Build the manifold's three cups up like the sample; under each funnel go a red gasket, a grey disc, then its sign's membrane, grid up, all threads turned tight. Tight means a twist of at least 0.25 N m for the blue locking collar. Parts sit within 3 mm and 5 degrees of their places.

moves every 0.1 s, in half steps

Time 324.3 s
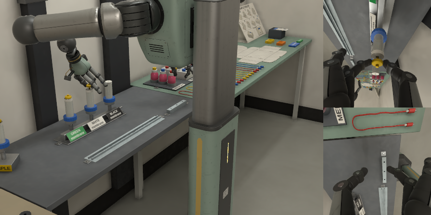C522 R522661770502600498583497445045t500468645i523602629m500531647r477602629e586559760 L417647694527589537418501557023t500522645i523422645m500481646r477422645e389567596

hold
hold
L501498496
hold
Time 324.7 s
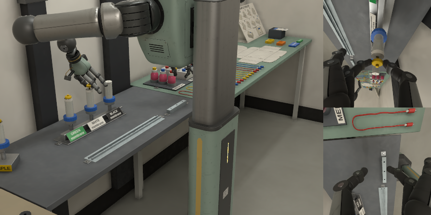C522 R522661770502600498583497445045t500468645i523602629m500531647r477602629e587559760 L417647694527589537418501557023t500522645i523422645m500481646r477422645e389566596

L500498494
hold
L500500497
L501502499
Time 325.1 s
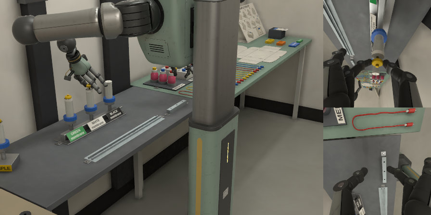C522 R522661770502600498583497445045t500468645i523602629m500531647r477602629e587559760 L417647694527589537418501557023t500522645i523422645m500481646r477422645e389567595

L501504499
L500504497
L501504496
L501506496
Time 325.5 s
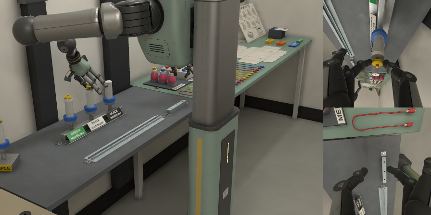C522 R523661770502600498583497445045t500468645i523602629m500531647r477602629e587559760 L417647694527589537418501557023t500522645i523422645m500481646r477422645e389567595

L500506497
L500506497
L500506497
hold
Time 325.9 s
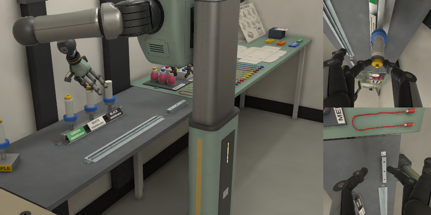C522 R523661770502600498583497445045t500468645i523602629m500531647r477602629e587559760 L417648694527589537418501557023t500522645i523422645m500481646r477422645e389567595

L501504496499500501500
hold
hold
L500500497t500496499m500507498
L500498497t500499500m500501500
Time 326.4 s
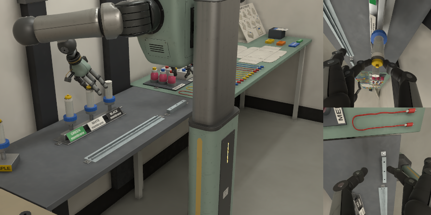C522 R523661770502600498583497445045t500468645i523602629m500531647r477602629e587559760 L417648694526589536418501557024t500522645i523422645m500481646r477422645e389567596

Lt500501500m500499500
hold
Lt500501500m500499500
L501496499t500501500
L501486499t500505500m500496500
L501476499t500510500i500488494m500491500r500488494
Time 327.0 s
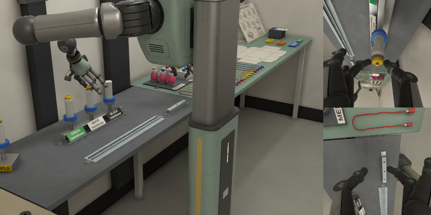C522 R522661770502600498583497445045t500468645i523602629m500531647r477602629e587559760 L417647694526590536418501557030t500526645i523422645m500478646r477422645e389567596

L500468497497500503500t500508500i500486492r500484491
L503466497491500506500t500505500i500486492r500481488
L503470500484500510500i500487491
L503478503477500514500i500490493r500490492
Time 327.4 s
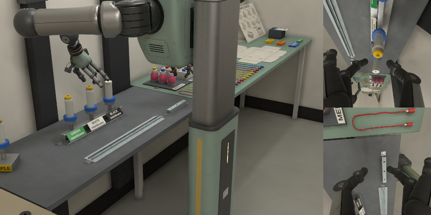C522 R522661770502600498583497445045t500468645i523602629m500531647r477602629e587559760 L417640694521594528417501556044t500532645i523405635m500470646r477403634e389561601

L504484504474500517500i500491493r500494495
L503486503473498518500e521446582
L501490501474498517500r500498498e527438580
L500494500477500517500e533448577
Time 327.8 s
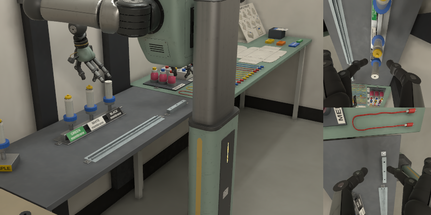C522 R523661770502600498583497445045t500468645i523602629m500531647r477602629e587559760 L417638695509599509417502555044t500532645i523398630m500470646r477398630e393550617

L501498499481500512500i500499499r500499499e531460564
L501498499484500510500
L500500497490500507500e522480537
L501500499496500504500
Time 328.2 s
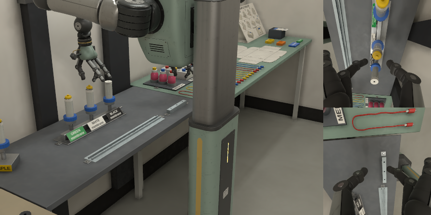C522 R523661770502600498583497445045t500468645i523602629m500531647r477602629e586559760 L417639695502600499417502555044t500532645i523398629m500470646r477398629e398543628

hold
hold
L500498497500500500500
L500498497
L501500496t500498500m500501500e503494503
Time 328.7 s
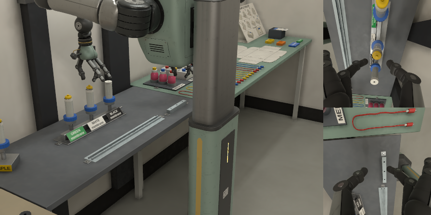C522 R522661770502600498583497445045t500468645i523602629m500531647r477602629e587559760 L417639695502600498417502555044t500532645i523398629m500470646r477397629e399543629

L503510494500498500500t500495500m500504500e504492504
L504520493500496500500e504500507
L503518494t500495500m500504500e503502506
L500510497t500495500m500504500e504498507
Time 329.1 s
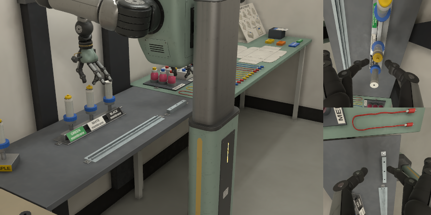C522 R522661770502600498583497445045t500468645i523602629m500531647r477602629e587559760 L417642694502600498416503554035t500527645i523398629m500474646r477397629e400542629

L500504497t500495500m500504500e506496509
Lt500495500m500504500
Lt500495500m500504500
Lt500495500m500504500
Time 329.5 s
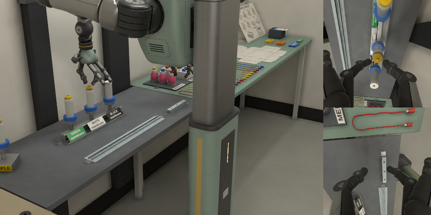C522 R523661770502600498583497445045t500468645i523602629m500531647r477602629e587559760 L417643694502600498416503554025t500522645i523398629m500479646r477397629e400541630

Lt500495500m500504500
Lt500495500m500504500
Lt500495500m500504500
Lt500495500m500504500
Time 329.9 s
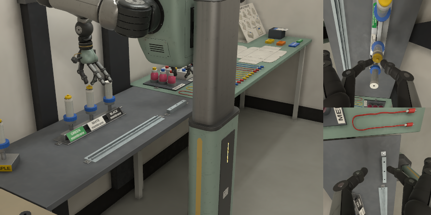C522 R522661770502600498583497445045t500468645i523602629m500531647r477602629e587559760 L417643694502600498416503554015t500516645i523398629m500483646r477397629e400541630

Lt500495500m500504500
Lt500495500m500504500
Lt500495500m500504500
Lt500495500m500504500
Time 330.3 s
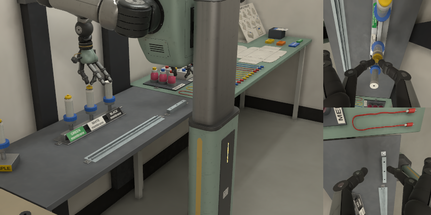C522 R522661770502600498583497445045t500468645i523602629m500531647r477602629e587559760 L417643694502600498416503554006t500511645i523398629m500488646r477397629e400541630

Lt500495500m500504500
Lt500495500m500504500
Lm500504500
Lt500498500m500504500
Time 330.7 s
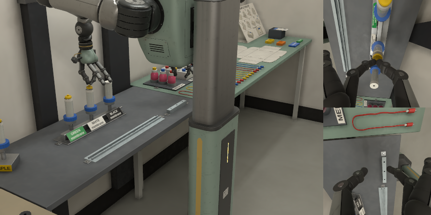C522 R522661770502600498583497445045t500468645i523602629m500531647r477602629e587559760 L417643694502600498416503554000t500507645i523398629m500491647r477397629e400541630

L501504499m500503500
L501512499t500491496i500502502m500513494r500502502
L501514496t500495498i500506505m500506497r500506505
L500516494t500493497m500509496
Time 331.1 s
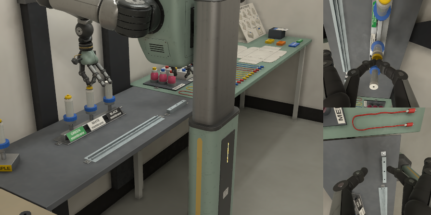C522 R523661770502600498583497445045t500468645i523602629m500531647r477602629e587559760 L417644695502600499416502554000t500506645i523401632m500492647r477401632e400542630

L500520494i500506505r500506505
L501520496t500494498
L503522494i500502501r500502501
L503524494
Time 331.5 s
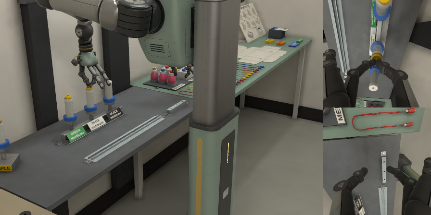C522 R523661770502600498583497445045t500468645i523602629m500531647r477602629e586559760 L417645695501600499416502553000t500505644i523405635m500491646r477405635e400543630

L503526494i500499499r500499499
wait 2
L504514493t500499500i500499499m500506498r500499500
L506504494t500515503i500497498m500491501r500497498
L504502496t500529502i500494496m500474501r500495496
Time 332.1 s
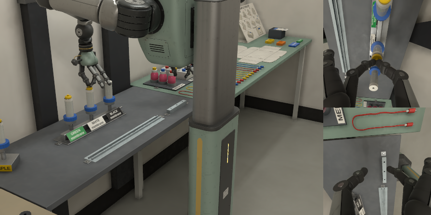C522 R522661770502600498583497445045t500468645i523602629m500531647r477602629e586559760 L417645695502600499416502554003t500509645i523402633m500488647r477402633e400543630

L503500494t500534501i500494495m500469500r500495496
L502482493t500531499i500497497
L500464489t500518498i500498498m500487499
L496462467t500509499i500498498
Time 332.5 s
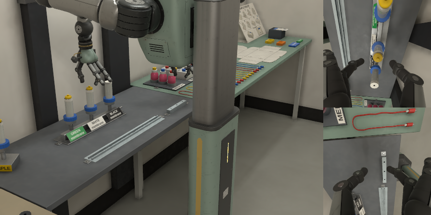C522 R523661770502600498583497445045t500468645i523602629m500531647r477602629e587559760 L417641693502600498416502554063t500541645i523400632m500460647r477397629e399541629

L490466440
L485480415i500496497
L481492396
L481500391i500497497e473492406
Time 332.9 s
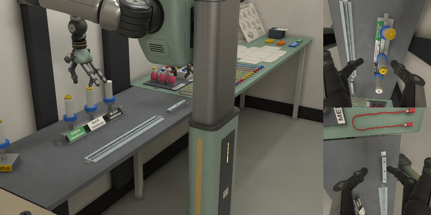C522 R522661770502600498583497445045t500468645i523602629m500531647r477602629e587559760 L413637674501600499416502554065t500542645i523398629m500459647r477397629e393538612

L481506394i500499499e480494408
L482510395
R501500501500502500500 L482512395
R501502513500514500500 L481516391
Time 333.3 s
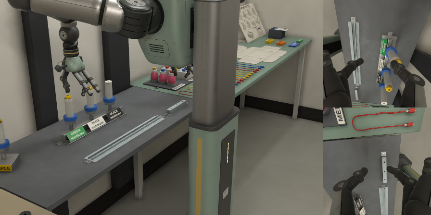C522 R523661771502600498582497443045t500468645i523602629m500531647r477602629e587559760 L409640651501600499416502554065t500542645i523397629m500459647r477397629e390538590

R502506528500526500500 L481518394
R505512545500532500500 L481520394499502499500
R509518561500532500500 L481520396e516514398
R517524575500532500500 L481522396e523516394
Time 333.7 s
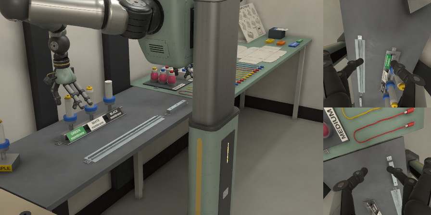C522 R524665782502600497567497425045t500468645i523602629m500531647r477602629e584559761 L405644628502600499416502555065t500542645i523397629m500459647r477397629e392542566

R525528584501532501500 L482524395e532524394
R532530583503532500500 L482528395
R540532579501532499500 L482530398
R548534573500532500500 L481532399
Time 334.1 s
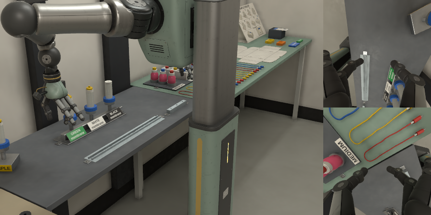C522 R532672801501600497546497411045t500468645i523602629m500531647r477602629e580560764 L401651606502600499416502555065t500542645i523397629m500459646r477397629e401548543

R554534562500532500500 L483534405
R554528539503532500500 L487532421
R552524522503532500500 L490532438
R535520511500532500500e504500499 L495528460499502501500e522522476
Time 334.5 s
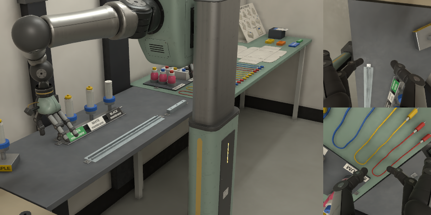C522 R543678809501600497523497403045t500468645i523602629m500531647r477602629e579561764 L398658590502600499416502555065t500542645i523397629m500459647r477397629e412556527

R518518507500530500500 L496522476
R506508506500518500500 L499512490
R503502500500506500500
hold
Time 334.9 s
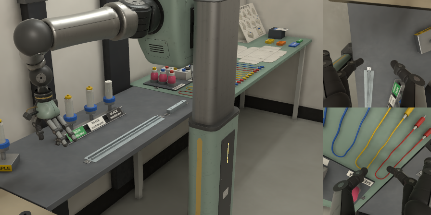C522 R544680810500600497512497401045t500468645i523602629m500531647r477602629e578562765 L397661588502600498417502555065t500542645i523397629m500459647r477397629e414558526

hold
hold
L500498497
B500497500
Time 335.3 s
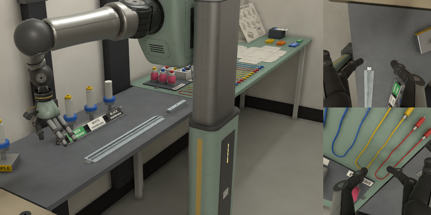C522 R544680810500600497512497401045t500468645i523602629m500531647r477602629e578562764 L397660588502600498417502555065t500542645i523397629m500459647r477397629e414558526

B500487500
B500473500
B500459500
L508494509 B500449500
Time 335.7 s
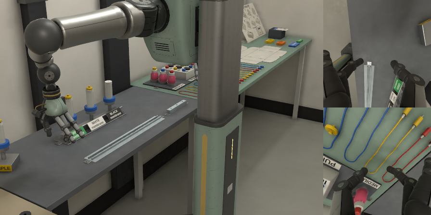C522 R551679821500600498512498401045t500468645i523602629m500531647r477602629e584562773 L404661599502600499417502555065t500542645i523397629m500459647r477397629e420558535

B500444500
B500444500
B500446500
B500454500
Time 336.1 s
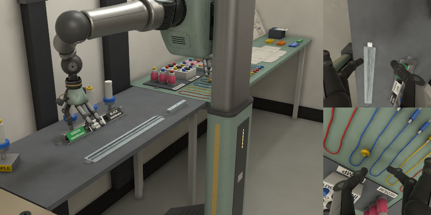C522 R565681842500600497512497401045t500468645i523602629m500531647r477602629e597562794 L419660620501600498417502555065t500542645i523397629m500459647r477397629e433558555

B500463500
B500476500
B500489500
hold
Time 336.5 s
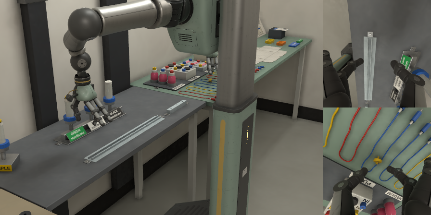C522 R570681850500600497512497401045t500468645i523602629m500531647r477602629e604562804 L423660628501600498417502555065t500542645i523397629m500459647r477397629e440558565

hold
hold
hold
hold
